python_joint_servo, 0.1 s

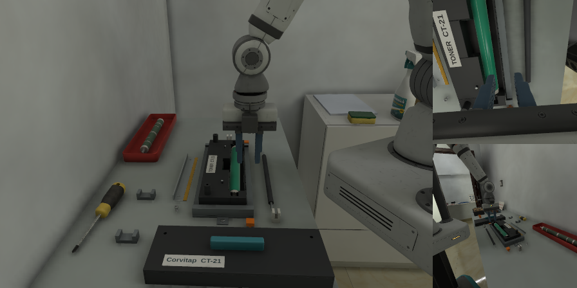R joints -65 21 129 0 30 -87, 228 357 93, 0 0 -100, -46 -89 0, 28. Torso joints 549. Base. Camera -323 661 422, 84 -35 -43, -39 -92 -2
arm.servo_j([-1.134, 0.365, 2.258, -0.008, 0.520, -1.519])
arm.gripper.move(0.028)
torso.move(0.549)
base.move(0.000, 0.000, 0.000)

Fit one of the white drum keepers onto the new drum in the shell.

arm.servo_j([-1.276, 0.331, 2.321, 0.000, 0.493, -1.385])
